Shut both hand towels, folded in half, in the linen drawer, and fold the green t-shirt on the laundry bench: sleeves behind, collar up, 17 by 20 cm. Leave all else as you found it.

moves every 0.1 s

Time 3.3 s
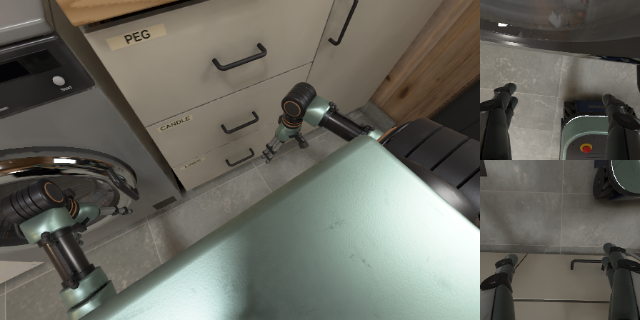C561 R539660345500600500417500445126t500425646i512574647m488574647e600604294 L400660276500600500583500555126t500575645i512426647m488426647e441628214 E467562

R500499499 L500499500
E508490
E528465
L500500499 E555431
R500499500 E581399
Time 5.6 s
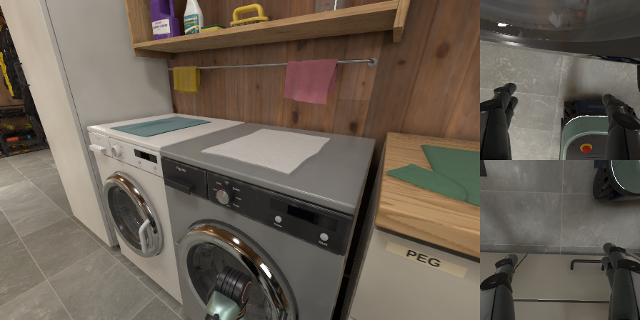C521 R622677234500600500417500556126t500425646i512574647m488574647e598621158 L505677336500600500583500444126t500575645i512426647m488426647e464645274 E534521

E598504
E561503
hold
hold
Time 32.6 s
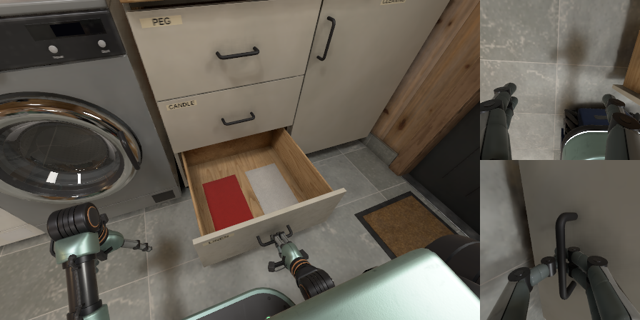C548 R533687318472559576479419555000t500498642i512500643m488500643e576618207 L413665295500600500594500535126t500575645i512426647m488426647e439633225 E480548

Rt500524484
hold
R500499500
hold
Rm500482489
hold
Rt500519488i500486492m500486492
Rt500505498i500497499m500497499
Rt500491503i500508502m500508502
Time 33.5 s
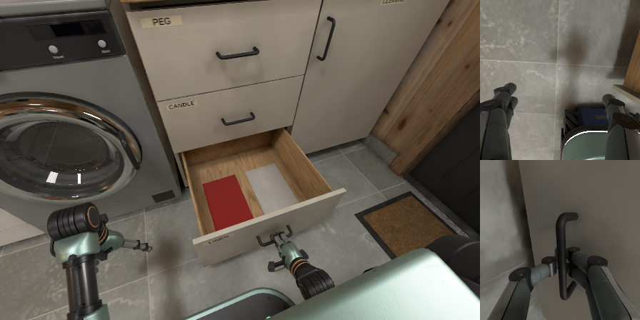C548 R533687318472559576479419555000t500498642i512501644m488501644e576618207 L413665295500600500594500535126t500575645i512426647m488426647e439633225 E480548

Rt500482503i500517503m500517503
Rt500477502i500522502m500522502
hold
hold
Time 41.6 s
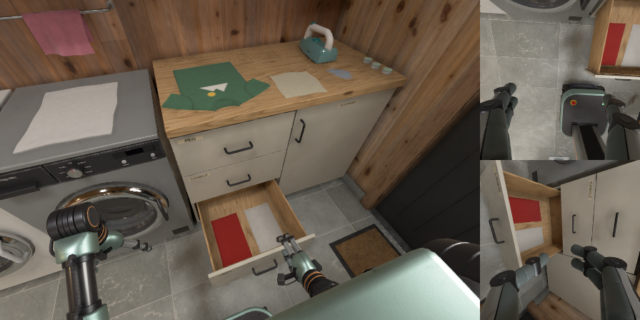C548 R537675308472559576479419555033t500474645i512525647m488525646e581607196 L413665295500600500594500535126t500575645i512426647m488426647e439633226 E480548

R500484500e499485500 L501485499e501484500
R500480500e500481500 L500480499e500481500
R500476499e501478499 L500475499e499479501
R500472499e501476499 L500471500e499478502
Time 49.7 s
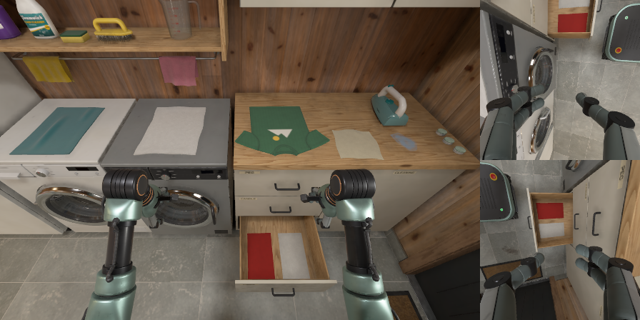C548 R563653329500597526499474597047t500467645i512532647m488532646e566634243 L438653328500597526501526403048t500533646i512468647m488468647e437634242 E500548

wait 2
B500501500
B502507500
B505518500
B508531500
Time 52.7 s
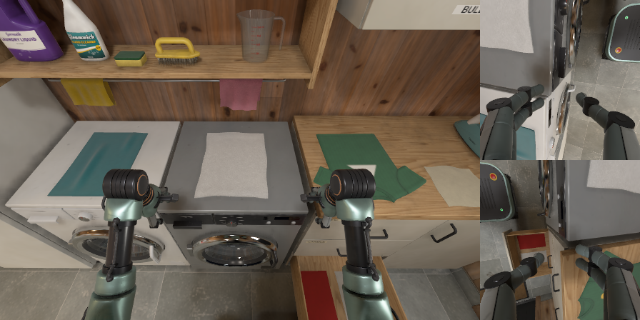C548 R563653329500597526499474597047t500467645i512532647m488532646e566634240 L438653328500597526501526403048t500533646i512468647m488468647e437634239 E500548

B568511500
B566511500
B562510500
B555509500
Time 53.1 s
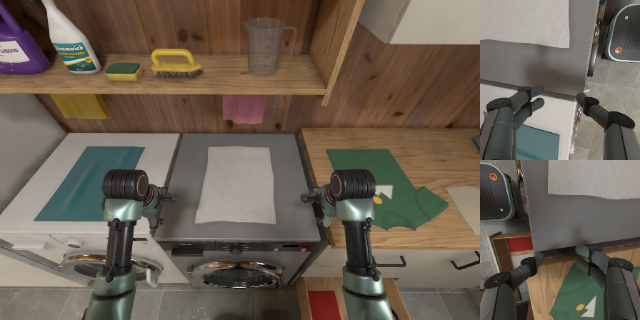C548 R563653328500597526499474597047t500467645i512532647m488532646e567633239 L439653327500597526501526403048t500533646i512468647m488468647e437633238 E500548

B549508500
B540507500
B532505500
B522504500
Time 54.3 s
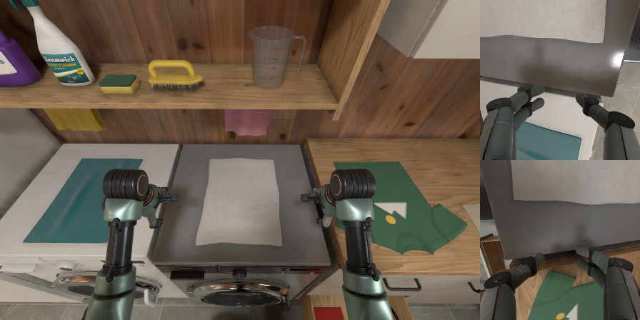C548 R563653329500597526499474597047t500467645i512532647m488532646e566634243 L438653328500597526501526403048t500533646i512468647m488468647e437634242 E500548

hold
hold
hold
R494502507498500500500 L507502507498500500500
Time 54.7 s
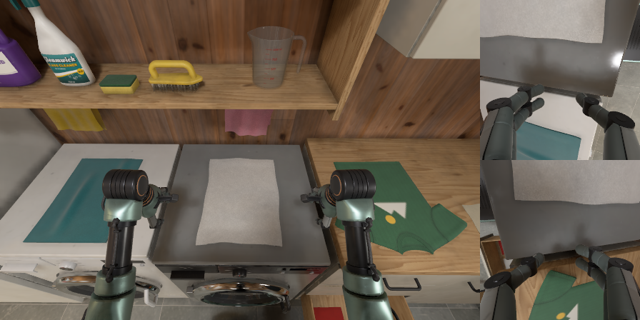C548 R563653329500597526499474597047t500467645i512532647m488532646e566634244 L438653328500597526501526403048t500533646i512468647m488468647e437634242 E500548

R487505515497500500500 L514506515497500500500
R482508520496500500500 L521508521496500500500
R481509522495500500500 L523509523495500500500
R479508523495500500500 L525508524495500500500
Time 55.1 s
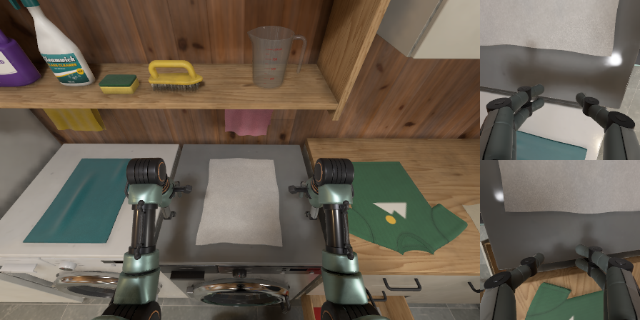C548 R556657337500598519499481598047t500467645i512532647m488532646e556632252 L447657336500598519501519402048t500533646i512468647m488468647e448632251 E500548

R478509525495500500500 L526509524495501500500
R476510526494500500500 L521507520496501500500
R478509524495501500500 L510503510
R484505515497501500500
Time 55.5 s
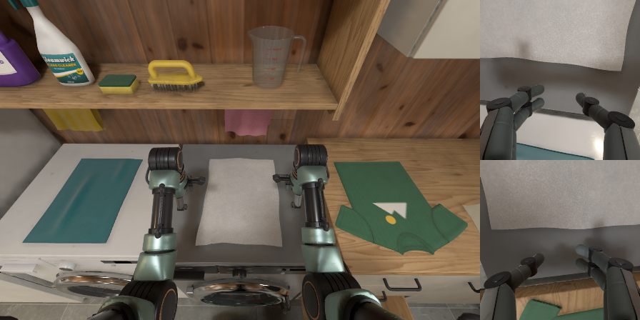C548 R546661347500599511500489599047t500467645i512532647m488532646e548627263 L454659343500599514500514401048t500533646i512468647m488468647e455628259 E500548

R494501504499500500500
hold
hold
R501499499
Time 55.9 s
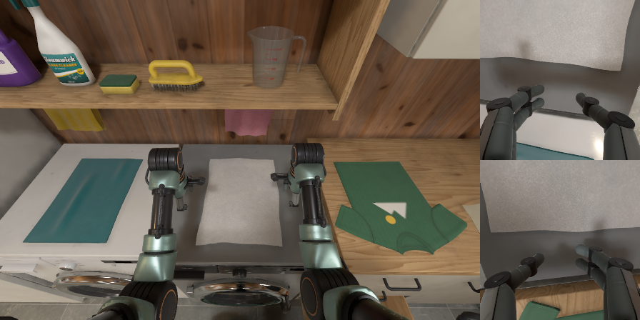C548 R546661348500599511499489599047t500467645i512532647m488532646e547626266 L454659343500599515500515401048t500533646i512468647m488468647e455628260 E500548

hold
R500499500
R501499500
L500499499
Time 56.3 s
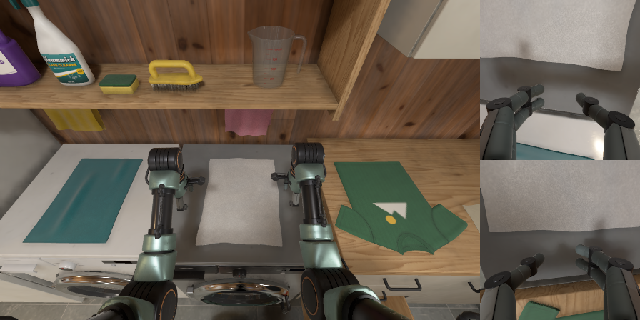C548 R546661348500599511499489599047t500467645i512532647m488532646e548626265 L454659343500599515500515401048t500533646i512468647m488468647e455628259 E500548

hold
hold
R497501507499500500500 L502501510498500500500
R494503514497500500500 L505503522495500501500
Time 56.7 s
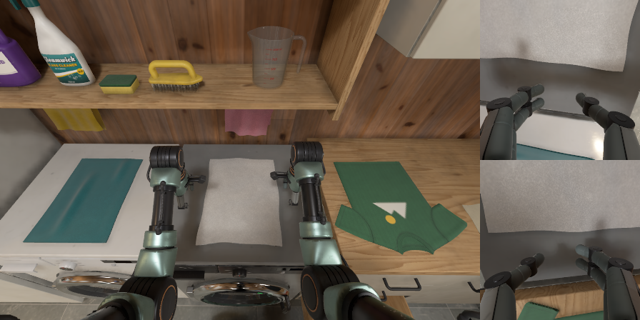C548 R545662351500600510499490600047t500467645i512532647m488532646e548625267 L454660347500599513500513401048t500533646i512468647m488468647e455627262 E500548

R491505519496500500500 L509506529494500501500
R489507520496500500500 L513509529493500500500
R488509518496501500500 L516511524494500500500
R487510514496501500500 L518512519495500500500
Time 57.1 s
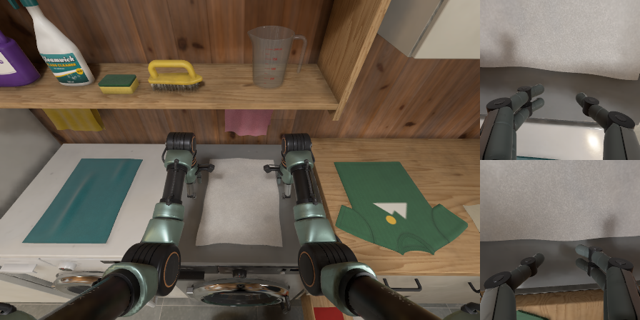C548 R541666358500600503500497600047t500467645i512532647m488532646e547619276 L460664357499600503500503400048t500533646i512468647m488468647e456619275 E500548

R487512511 L521515513497500500500
R486514509499500500500 L522517510
R487514506 L522517507500500500500
R488513504 L519515505500500500500
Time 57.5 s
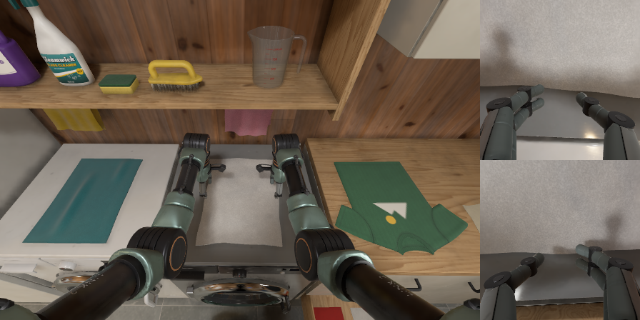C548 R535672362501600501500499600047t500467645i512532647m488532646e545614282 L469672362499600500500500400048t500533646i512468647m488468647e459613282 E500548

R493508501500500501500 L513509502
L505503499500500499500
R500499498500500500500
R500499498 L499498498
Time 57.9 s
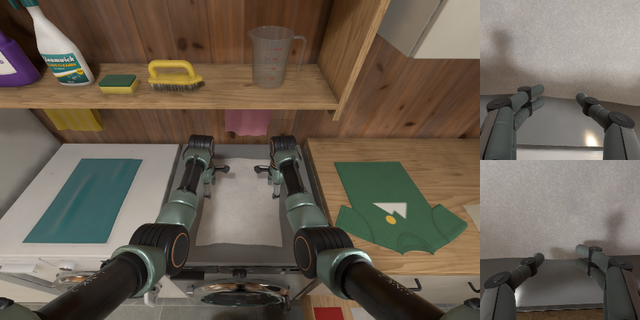C548 R534673362500600500500500600047t500467645i512532647m488532646e544614282 L471673362500600499500499400048t500533646i512468647m488468647e460612283 E500548

hold
R501500499 L499500499
R501505499 L500505499
R501511498 L500510499
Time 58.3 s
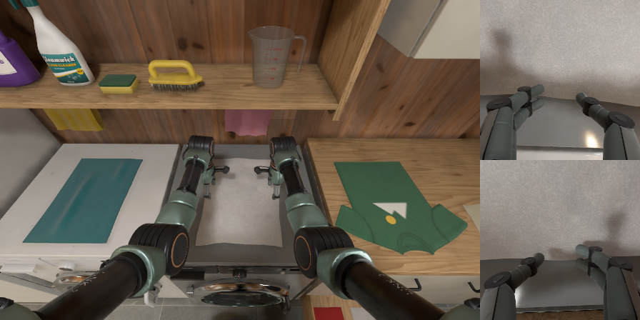C548 R534674362500600500500500600047t500467645i512532647m488532646e545614283 L471674362500600499500499400048t500533646i512468647m488468647e460612283 E500548

R501513498 L500513499
R501513497500499500500 L500513500501500500500
R501508498 L500508499
hold
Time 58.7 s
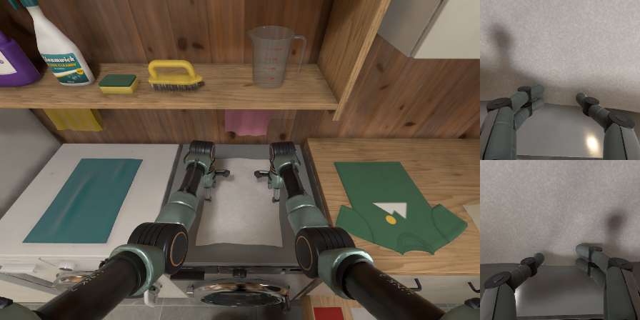C548 R535680362500600500499500600047t500467645i512532647m488532646e545614282 L471680362500600500500500400048t500533646i512468647m488468647e459612283 E500548

hold
hold
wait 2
R499499498
R499498498 L501498498
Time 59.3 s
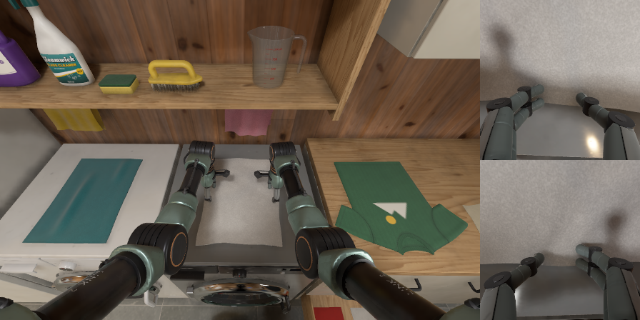C548 R534680361500600500499500600047t500467645i512532647m488532646e545614282 L471680362500600500500500400048t500533646i512468647m488468647e459612283 E500548

hold
hold
hold
L500500499
R500501499 L499501499
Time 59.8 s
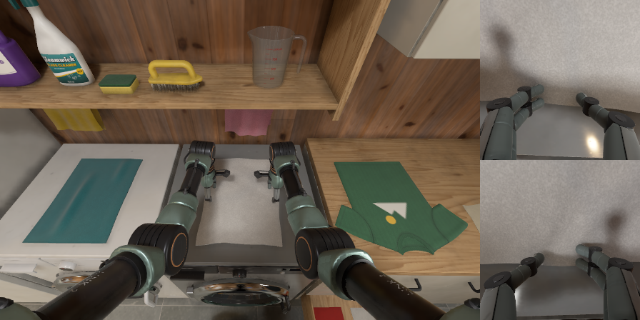C548 R534679361500600500499500600047t500467645i512532647m488532646e545614282 L471680362500600500500500400048t500533646i512468647m488468647e460612283 E500548

R500502499 L499501499
R500502498 L500501499
R500501499 L500502499
R500501498 L500502499
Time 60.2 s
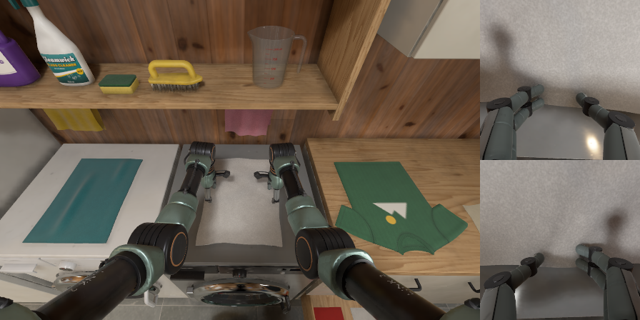C548 R534681361500600500499500600047t500467645i512532647m488532646e545614282 L471681362500600500500500400048t500533646i512468647m488468647e459612283 E500548

R500501499 L500502498
R500502498 L500502498
R500502499 L500502498
R500502499 Lt500500499
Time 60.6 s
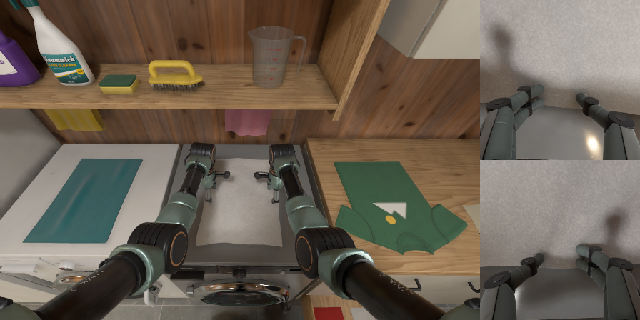C548 R534681362500600500499500600047t500467645i512532647m488532646e545614283 L471681362500600500500500400048t500533646i512468646m488468646e459612284 E500548

hold
Rt500500501 L500502499
hold
Rt500500501m500501501 Lt500499500
hold
Rt500505500i500495500m500496500 Lt500496500i500505500m500505500
Rt500506500m500495500
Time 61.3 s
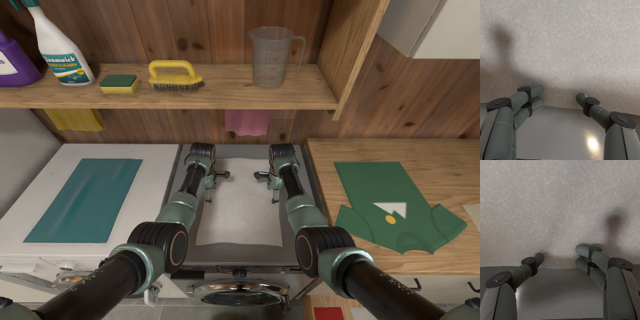C548 R534681362500600500500500600046t500468646i512531646m488531647e545614283 L471681363500600501500501400047t500533645i512469646m488469646e459612284 E500548

R500502498m500495500 Lt500496500
Rt500506499i500495500m500495500 Lt500496500i500505500m500505500
Rt500506499i500495500m500495500 Lt500496500
Rt500506500m500495500 Lt500496500i500504500m500505500
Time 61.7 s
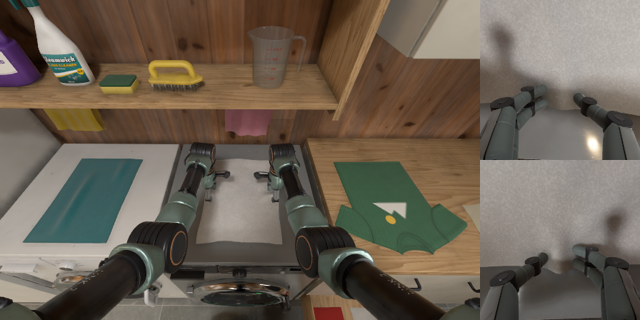C548 R534681362500600500499500600034t500474645i512526646m488526647e545614283 L471681363500600501500501400038t500528645i512474646m488474646e459612284 E500548

Rt500505500i500495500m500495500 L500502498t500496500i500504500m500504500
Rt500504500i500495500m500495500 Lt500496500i500504500m500504500
Rt500505500m500495500 Lt500496500i500504500m500504500
Rt500505500i500496500m500495500 Lt500496500i500504500m500504500
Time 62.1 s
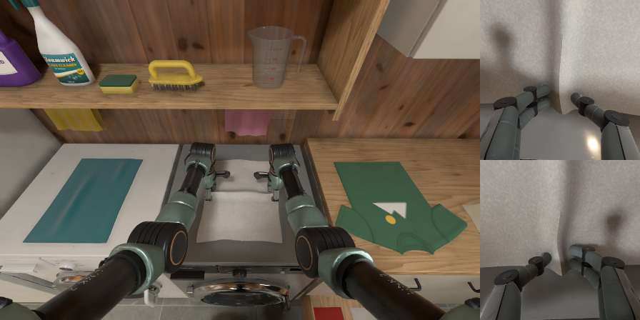C548 R534681362500600500499500600026t500479645i512522646m488521646e545614283 L471681363500600501500501400031t500525645i512477646m488477646e459611284 E500548

Rt500505500i500496500m500495500 Lt500496500i500504500m500504500
Rt500505500i500496500m500495500 Lt500496500i500504500m500504500
Rt500505500i500496500m500495500 L499503498t500496501i500504501m500504501
Rt500505500i500496500m500495500 L499502498t500496501i500504501m500504501
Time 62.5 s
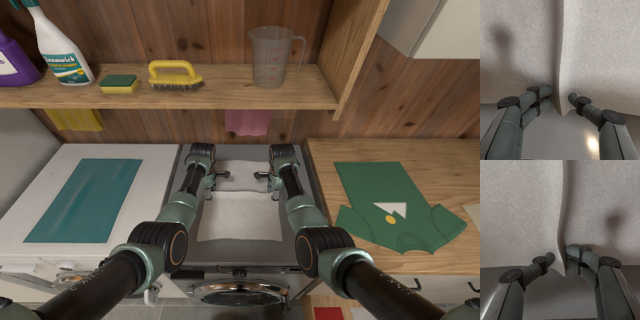C548 R534681362500600500499500600014t500485645i512517646m488516646e545614283 L471682363500600501500501400022t500521645i512481646m488482646e459611284 E500548

Rt500505500i500496500m500495500 Lt500496500i500504500m500504500
Rt500505500i500496500m500495500 Lt500495500i500505500m500505500
Rt500505500i500496500m500495500 Lt500494500i500505500m500506500
Rt500505500i500496501m500495500 Li500505500
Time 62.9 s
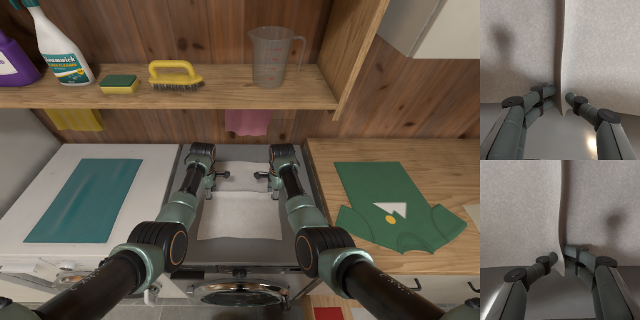C548 R534681362500600500499500600006t500489646i512513646m488512647e545614283 L471681363500600501500501400012t500516646i512486646m488486647e459611285 E500548

Rt500501500i500496501m500494500 Lt500495500i500505500m500505500
Ri500495500m500499499 Lt500494500i500505500m500506500
Ri500494499 Li500505500
Ri500493499 Lt500494500i500505500m500506500
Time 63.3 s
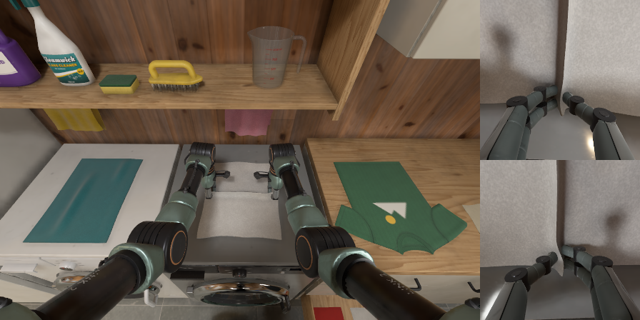C548 R534681362500600500499500600005t500489646i512510647m488511647e545614283 L471681363500600501500501400004t500511646i512490647m488491647e459611285 E500548

Lt500499499i500506499m500506499
Rt500502499i500498499 Li500507499m500507499
Rt500514493i500490495m500490496 Li500502499m500508499
R501502498t500526485i500480489m500481491 L499502497t500484493i500511495m500511495
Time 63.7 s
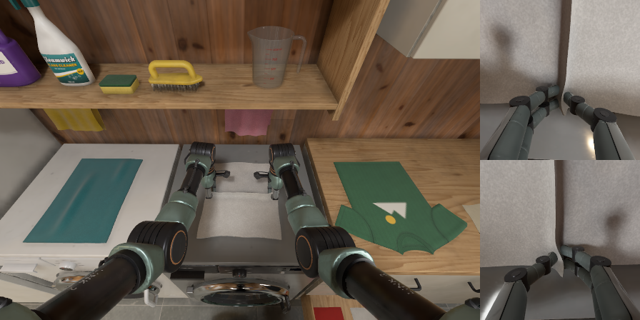C548 R534681362500600500499500600003t500489646i512508647m488511646e545614283 L471681363500600501500501400003t500513646i512492647m488494648e459611285 E500548

Rt500533478i500473485m500474487 Lt500471485i500519490m500519489
Rm500477488 Lt500463476i500526484m500526483
Ri500475486 Lt500465477i500526485m500526484
R501501499 L499502498
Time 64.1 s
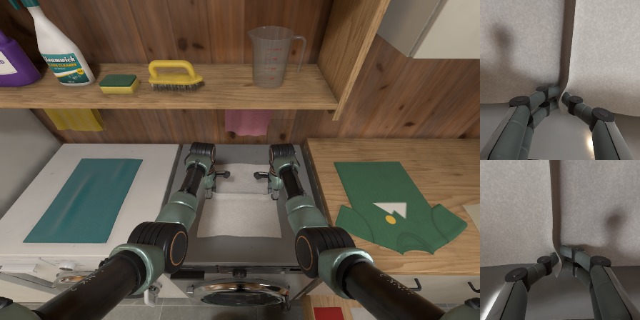C548 R534681362500600500500500600000t500491645i512507646m488508645e545614283 L471681363500600500500500400000t500509645i512493646m488495647e459612284 E500548

R501502499
L499502498
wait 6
R501502499
hold
hold
L499503498
hold
L499502498
hold
hold
hold
hold
R501497498500500501500 L499497498500500499500
R501492498501500501500 L498492498501500499500
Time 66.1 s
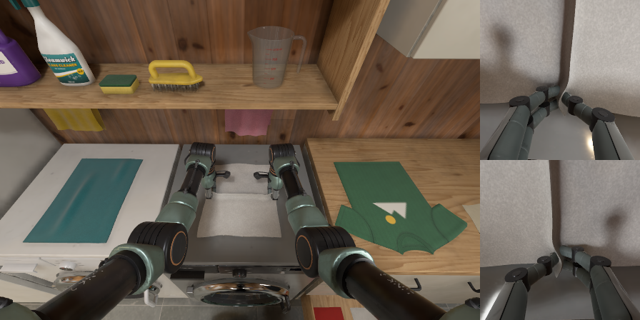C548 R534681362499600500500500600000t500491645i512507646m488507645e545614283 L471681362501600500501500400000t500509645i512493646m488495647e459612284 E500548

R501487499502500502500 L497487498502501498500t500467478
R500484499502500502500 L498484497502501498500
R501482498502500502500 L497482497502500498500
R501481498502500502500 L498482498502500497500
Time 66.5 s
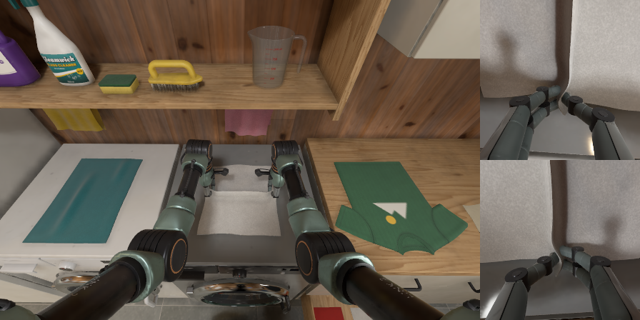C548 R534676361496600503500497600000t500492645i512507646m488507645e545616280 L471675362503600503500503400000t500509645i512494646m488495647e459614280 E500548

R501480499503500503500 L497481498502500497500
R500481500503500503500 L497480498502500497500
R501480499503500502500 L497479498503500497500
R501478499503501503500 L497479498503500497500
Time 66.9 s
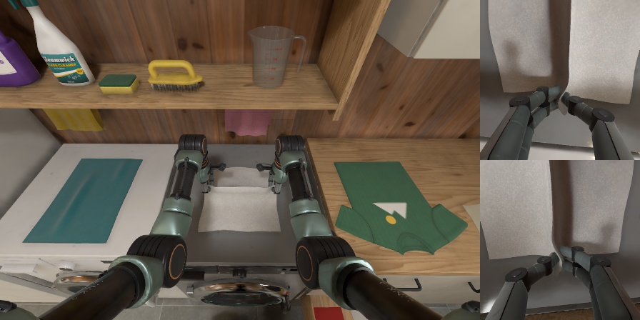C548 R533668362492599507500493600000t500492644i512507646m488507645e545617278 L470668361508599507500507400000t500509645i512494646m488495647e459616278 E500548

R500477498504501503500 L497478498504499497500
R500477498505501503500 L497477498505499497500
R500478498506501503500 L497477497506499497500
R500477498506501503500 L497477498506499496500
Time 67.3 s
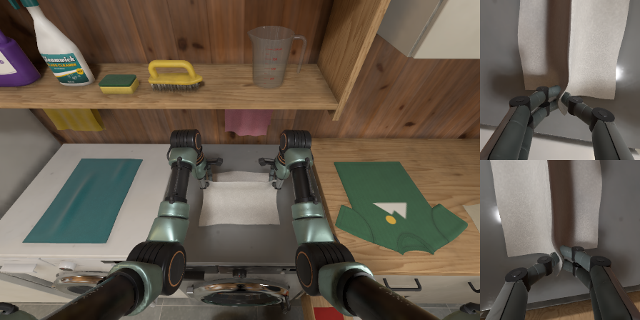C548 R533659362488598514502486599000t500492644i512507646m488507645e545619276 L470659361512598514502513401000t500509645i512494646m488495647e458619275 E500548

R500477498506501503500 L497477498506499496500
R500477498506501503500 L497478498505499497500
R500478498506501504500 L497478498505499497500
R501477498506501504500 L498477498506499496500
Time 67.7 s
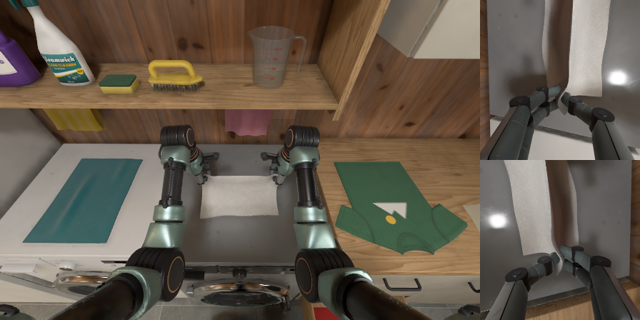C548 R533651362484596521505479598000t500492644i512507646m488507645e545621273 L469651361516596521504520402000t500509645i512494646m488495647e458620273 E500548

R501478498505501503500t500530480 L498477498506498496500
R500478498505501503500 L498478498506498497500
R499478498506501503500 L497478499505499497500
R500479498506501503500 L497480498505499497500
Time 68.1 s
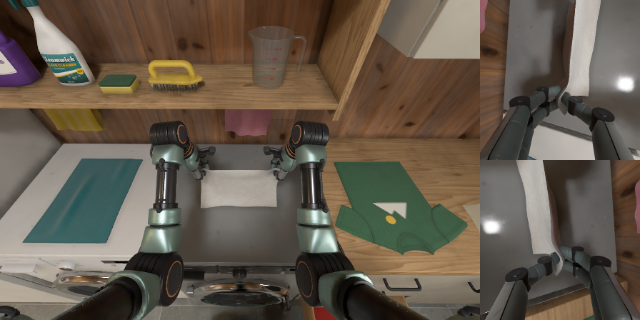C548 R532641361479593530508471595000t500492644i512507646m488507645e545622272 L469641361521593530507529404000t500509645i512494646m488495647e457621272 E500548

R500480498505501503500 L498480498505499497500
R501482498504501503500 L498481498505499497500
R501483498504501502500 L498482499504499497500
R500484498504501502500 L498484499504499497500
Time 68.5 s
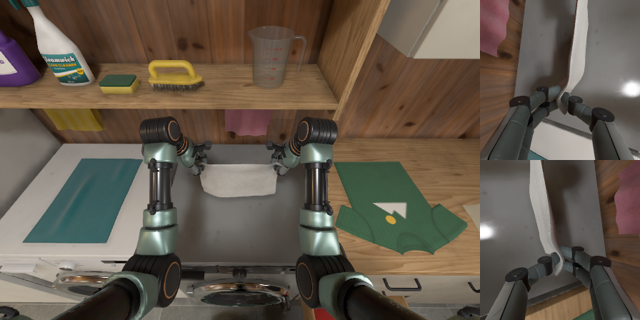C548 R532635361476590535510466594000t500492644i512507646m488507645e545622271 L468635361524590535510534406000t500509645i512493646m488495647e456622271 E500548

R500485498504500502500 L498485499504499498500
R500487497504500502500 L498487498504500498500
R501491498 L499491498
hold
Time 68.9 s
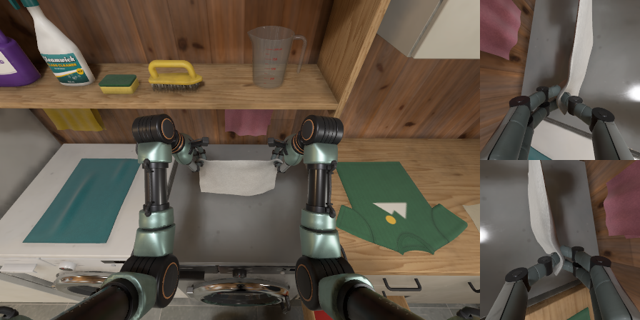C548 R531629361474588540512461592000t500492644i512507646m488507645e545622271 L468629361527588540511539408000t500509645i512493646m488495647e455622271 E500548

hold
R501499499
hold
hold
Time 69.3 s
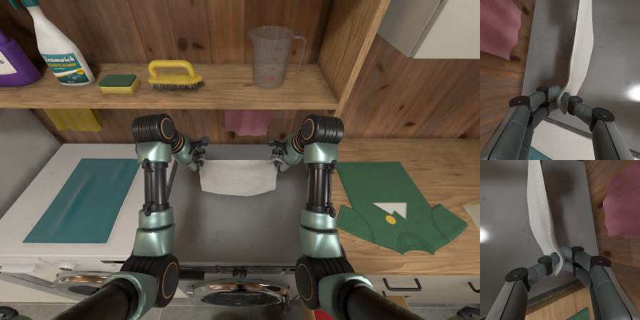C548 R531629361473588540512461592000t500492644i512507646m488507645e545622271 L468629361527588540511539408000t500509645i512493646m488495647e455622271 E500548

hold
hold
hold
hold
